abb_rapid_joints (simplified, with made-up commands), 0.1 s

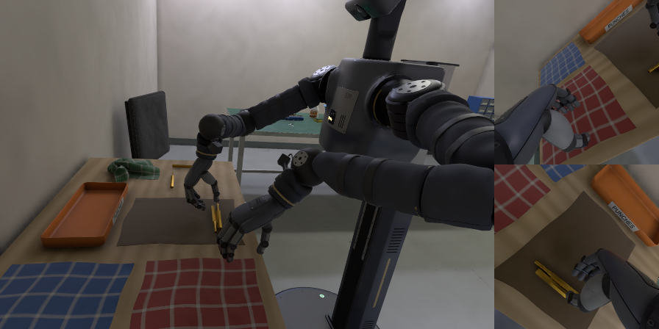R joints 55 18 -67 95 50 -94 60, 473 -7 854, -46 0 -89, 88 12 -46, 28, tips 15 25 124, 21 68 125, 4 68 125, -12 69 121, -27 71 109. L joints 61 77 -86 138 31 -65 74, 412 266 892, 0 0 -100, -100 0 0, 52, tips 15 -14 124, 21 -81 125, 4 -81 125, -12 -81 122, -27 -83 109. Torso joints 698. Base. Camera 529 771 1279, -19 -91 -36, -98 16 9
T_ROB_R: MoveAbsJ [55.0,17.9,-67.0,94.8,50.4,-94.2,60.0], v10, fine, tool0;
T_ROB_R: g_MoveTo 28.3;
T_ROB_R: Set_thumb [14.7,24.9,124.0];
T_ROB_R: Set_index [21.4,68.5,125.5];
T_ROB_R: Set_middle [4.1,68.0,125.3];
T_ROB_R: Set_ring [-12.1,69.1,121.3];
T_ROB_R: Set_little [-27.4,70.6,109.1];
T_ROB_L: MoveAbsJ [61.0,77.0,-85.8,137.8,31.3,-64.7,74.2], v10, fine, tool0;
T_ROB_L: g_MoveTo 51.8;
T_ROB_L: Set_thumb [15.1,-13.8,124.1];
T_ROB_L: Set_index [21.0,-80.7,125.4];
T_ROB_L: Set_middle [4.1,-80.6,125.3];
T_ROB_L: Set_ring [-12.4,-81.2,121.7];
T_ROB_L: Set_little [-27.3,-82.7,108.9];
Set_torso [698.0];
Set_base [0.0,0.0,0.0];

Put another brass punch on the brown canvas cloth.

T_ROB_R: MoveAbsJ [56.3,21.8,-66.9,97.2,50.6,-92.7,59.0], v200, fine, tool0;
T_ROB_R: g_MoveTo 28.4;
T_ROB_R: Set_thumb [14.6,25.1,124.0];
T_ROB_R: Set_index [21.4,68.5,125.4];
T_ROB_R: Set_middle [4.2,67.5,125.3];
T_ROB_R: Set_ring [-12.0,68.5,121.5];
T_ROB_R: Set_little [-27.4,70.7,109.1];
T_ROB_L: MoveAbsJ [61.1,77.0,-85.7,137.9,31.4,-64.9,74.2], v10, fine, tool0;
T_ROB_L: g_MoveTo 51.6;
T_ROB_L: Set_thumb [15.2,-13.5,124.1];
T_ROB_L: Set_index [20.9,-80.2,124.6];
T_ROB_L: Set_middle [4.1,-80.5,125.4];
T_ROB_L: Set_ring [-12.4,-81.2,121.6];
Set_torso [697.1];
